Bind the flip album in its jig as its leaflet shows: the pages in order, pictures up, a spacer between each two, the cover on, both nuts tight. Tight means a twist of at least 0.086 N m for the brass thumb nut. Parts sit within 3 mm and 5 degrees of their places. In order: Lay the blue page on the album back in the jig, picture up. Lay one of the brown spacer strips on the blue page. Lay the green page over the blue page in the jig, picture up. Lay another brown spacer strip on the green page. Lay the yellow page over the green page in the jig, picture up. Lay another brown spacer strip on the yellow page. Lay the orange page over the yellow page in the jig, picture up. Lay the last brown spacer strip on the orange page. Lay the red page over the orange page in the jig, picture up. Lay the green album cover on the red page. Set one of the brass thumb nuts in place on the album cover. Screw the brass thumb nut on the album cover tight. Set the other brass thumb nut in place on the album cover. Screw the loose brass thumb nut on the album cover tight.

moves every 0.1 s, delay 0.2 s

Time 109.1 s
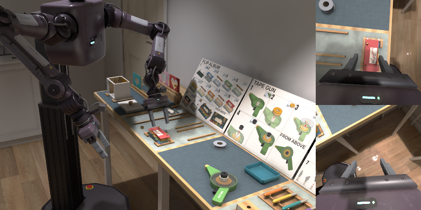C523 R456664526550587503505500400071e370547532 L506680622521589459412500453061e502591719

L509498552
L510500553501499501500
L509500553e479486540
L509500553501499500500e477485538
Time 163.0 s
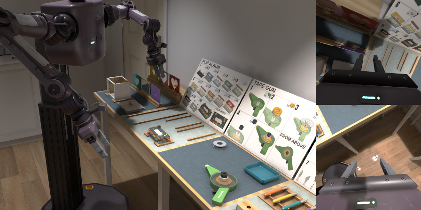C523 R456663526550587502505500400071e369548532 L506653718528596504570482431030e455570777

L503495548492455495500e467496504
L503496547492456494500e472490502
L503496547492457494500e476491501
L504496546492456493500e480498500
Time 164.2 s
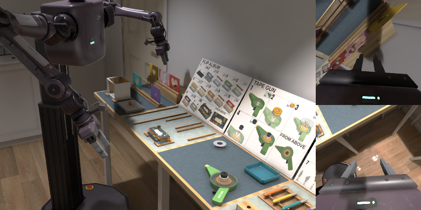C523 R456663526550587502505500400071e369549532 L514649779525594522520473594030e426568781

L516504539491465494500
L514509532492472496500
L511517524494482500500
L508524516494490502500
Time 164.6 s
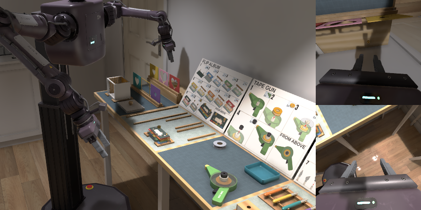C523 R456663527550587502505500400071e369548532 L523651797522595521465488593030e434570781

L506528509494496504500
L504529506495499504500
L503529504496501504500
L502527502495501504500
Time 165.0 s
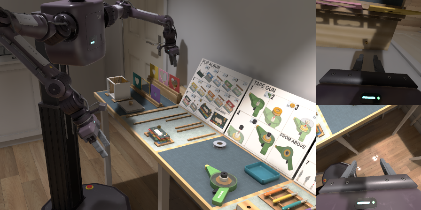C523 R456663527550587502505500400071e369548532 L527662804515598514453494588030e447569779

L501525501495500503500
L500523500496500502500
L500522499496500502500
L500518499497500502500
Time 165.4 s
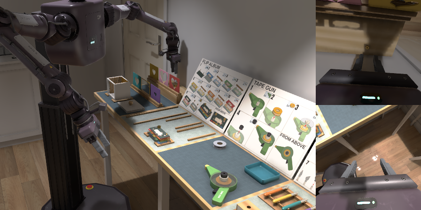C523 R456663527550587502505500400071e369548532 L528675805509599507454498589030e459570776

L499513500
L499508500499500500500
L499504499
L499501500
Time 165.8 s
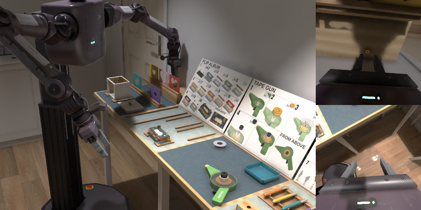C523 R456663527550587502505500400071e369548532 L528683805507600503454500589030e467572772

hold
hold
L499499499
hold
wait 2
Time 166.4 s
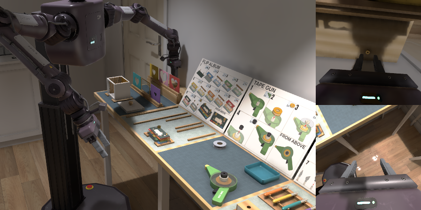C523 R456663527550587502505500400071e369548532 L528684805507600503454501589030e467573772

hold
hold
L499499499
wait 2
L498498499
hold
L499500500
L500503500
L500507500
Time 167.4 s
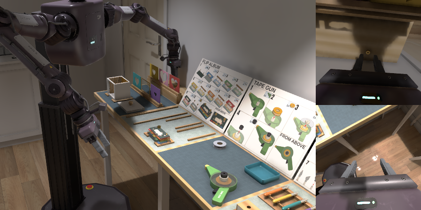C523 R456663527550587502505500400071e369548532 L528683804507600503454501589030e467573772

L500513499501500500500
L501518499
L501519500501500499500
L500517500
